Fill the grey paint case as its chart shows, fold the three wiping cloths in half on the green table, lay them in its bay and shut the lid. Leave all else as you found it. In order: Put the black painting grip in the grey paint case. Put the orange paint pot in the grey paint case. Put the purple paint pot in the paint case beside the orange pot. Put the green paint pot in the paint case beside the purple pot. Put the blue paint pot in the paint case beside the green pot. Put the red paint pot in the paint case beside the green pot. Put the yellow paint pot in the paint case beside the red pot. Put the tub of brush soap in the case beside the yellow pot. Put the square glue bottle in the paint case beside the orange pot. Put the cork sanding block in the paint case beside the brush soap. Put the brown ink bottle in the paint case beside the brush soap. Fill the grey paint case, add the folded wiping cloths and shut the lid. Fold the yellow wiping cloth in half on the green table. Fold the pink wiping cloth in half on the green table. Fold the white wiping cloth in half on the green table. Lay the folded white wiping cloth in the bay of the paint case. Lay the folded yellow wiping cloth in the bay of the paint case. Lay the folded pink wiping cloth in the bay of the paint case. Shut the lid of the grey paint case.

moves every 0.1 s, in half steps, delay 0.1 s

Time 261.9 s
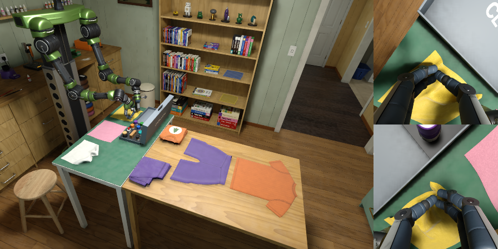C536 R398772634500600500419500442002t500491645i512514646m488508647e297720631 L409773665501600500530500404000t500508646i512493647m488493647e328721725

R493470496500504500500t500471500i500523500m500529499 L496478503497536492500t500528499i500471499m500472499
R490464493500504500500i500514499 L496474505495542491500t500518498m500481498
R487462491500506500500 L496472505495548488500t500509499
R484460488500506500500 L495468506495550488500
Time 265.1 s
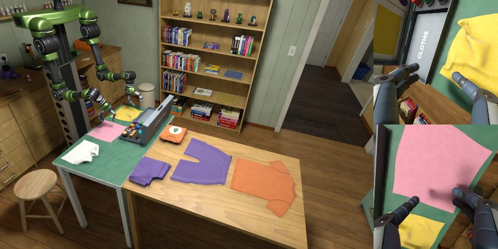C536 R361760603500600500401500489065t500459646i512540647m488540647e267725634 L407757667552578464419558508064t500541645i512460647m488460646e321723729

R478498485500514500500 L497498501520538472500
R482498487498512499500 L497500501522538473500
R487498491498512499500 L498498504524536474500
R490500493498510499500 L497498501526536475500
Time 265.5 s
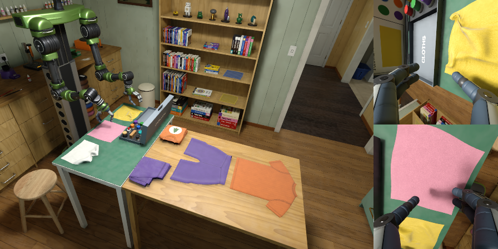C536 R358760600500600500400500495065t500459646i512540647m488540647e265725636 L407757667556574462431566527064t500541645i512460647m488460646e318724730

R493500496500510500500 L499498502527536477500
R496500498500510500500 L497498501526534479500
R497498501 L499500502520526486500
hold
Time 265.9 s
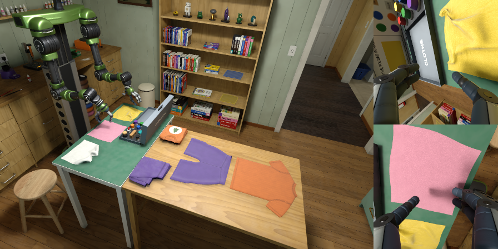C536 R357760599500600500400500501065t500459646i512540647m488540647e264725636 L407757667557572461448569551064t500541645i512460647m488460646e317724730

hold
hold
hold
hold
R497500501500502500500 L498498499509510495500
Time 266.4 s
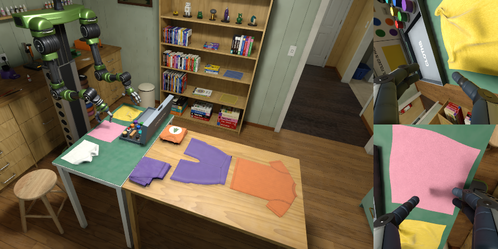C536 R357760599500600500400500502065t500459646i512540647m488540647e263725636 L407757667557572461452568556064t500541645i512460647m488460646e316724730

R497500501500504500500 L498498499518522491500
R497500501500506500500 L498498499527532486500
R500498500500506500500 L499498502531536486500
R500498500500506500500 L497498501533536487500
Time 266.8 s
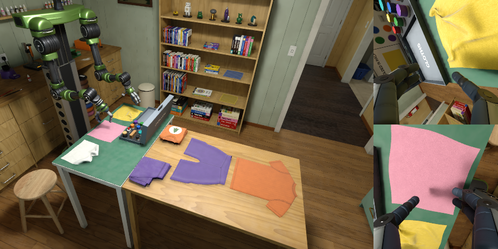C536 R357760599500600500400500504065t500459646i512540647m488540647e263725636 L407757667556573461462564566064t500541645i512460647m488460646e316724729

L498498499534536490500
R499498502500504500500 L495498497535538493500
L493498496535538493500
L487500494536540495500
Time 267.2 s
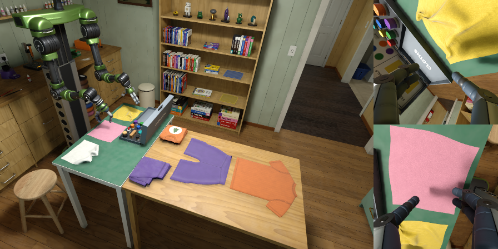C536 R357760599500600500400500507065t500459646i512540647m488540647e263725636 L407757667553577464480553583064t500541645i512460647m488460646e317724728

L485500490535540497500
L483498489534540499500
L480498486534542499500
L478500485533542501500
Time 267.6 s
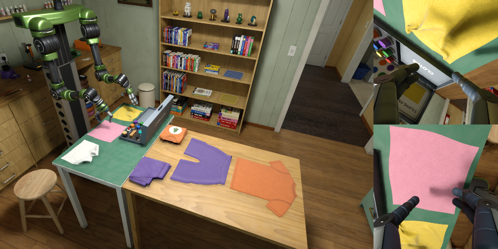C536 R357760599500600500400500507065t500459646i512540647m488540647e263725636 L405757666548582467497539592064t500541645i512460647m488460646e318723726

L475500483535544501500
L473502482532544502500
L471500481531544504500
L470502479530544506500
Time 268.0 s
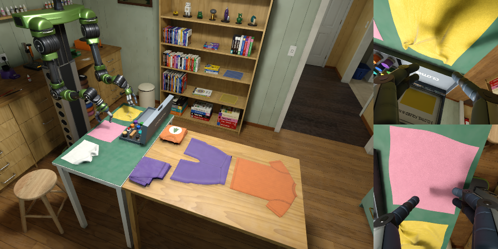C536 R357760599500600500400500507065t500459646i512540647m488540647e263725636 L401757663539588473522520596064t500541645i512460647m488460646e318723724

L470500479530546506500
L468502478529546505500
L467502477526548506500
L465502476526548506500
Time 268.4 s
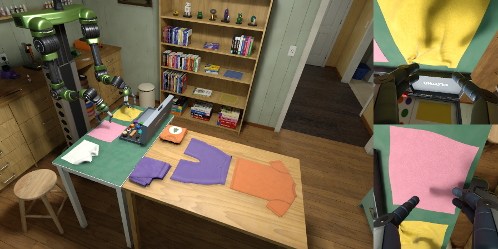C536 R357760599500600500400500507065t500459646i512540647m488540647e263725636 L396758659531593479544506590064t500541645i512460647m488460646e319722721

L465502476523548507500
L465502476523548507500
L463502475521548508500
L463502475519548507500
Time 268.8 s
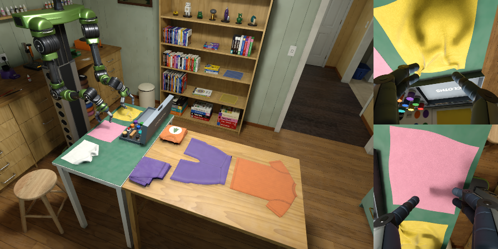C536 R357760599500600500400500507065t500459646i512540647m488540647e263725636 L391758656522596485565497576064t500541645i512460647m488460646e318722720

L463502475519548507500
L465502476517550506500
L465502476517550506500
L467502477514550507500
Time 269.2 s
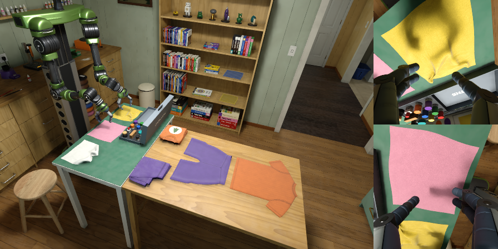C536 R357760599500600500400500507065t500459646i512540647m488540647e263725636 L386759652516598489580493559064t500541645i512460647m488460646e317722719

L466502479513550506500
L468502480513550506500
L468502480510550507500
L469502481510550507500
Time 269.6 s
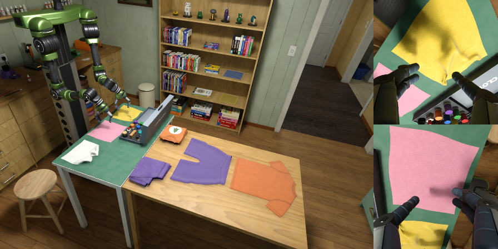C536 R357760599500600500400500507065t500459646i512540647m488540647e263725636 L381759649510599493593492535064t500541645i512460647m488460646e316722719

L471502481509550509500
L475502483509550509500
L477500484507550508500
L478500487506550505500
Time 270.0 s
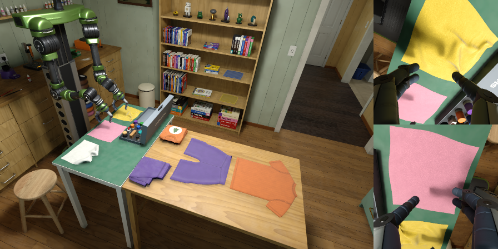C536 R357760599500600500400500507065t500459646i512540647m488540647e263725636 L376760645504600497600496506064t500541645i512460647m488460646e315723720

L481500489505550504500
L485500490503546504500
L486500493503540504500
L489500495501532503500
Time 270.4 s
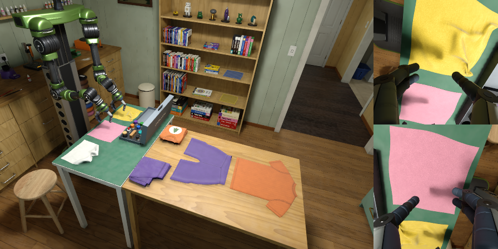C536 R357760599500600500400500507065t500459646i512540647m488540647e263725636 L373760643501600500598499480064t500541645i512460647m488460646e315723721

L493500496500524500500
L496500500500516500500
L497498501500508500500
hold
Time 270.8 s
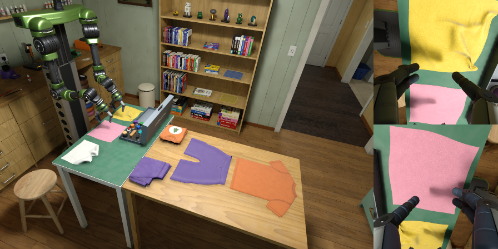C536 R357760599500600500400500507065t500459646i512540647m488540647e263725636 L372760642501600500595500467064t500541645i512460647m488460646e314723722

hold
hold
B500501500
B501508500
B503522500
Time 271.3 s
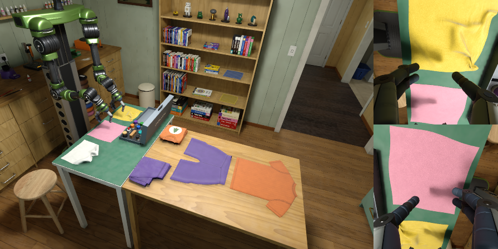C536 R357760599500600500400500507065t500459646i512540647m488540647e263725636 L372760643500600500594500467064t500541645i512460647m488460646e314723722

R500498504 B506538500
B508551500
B509559500
B509561500
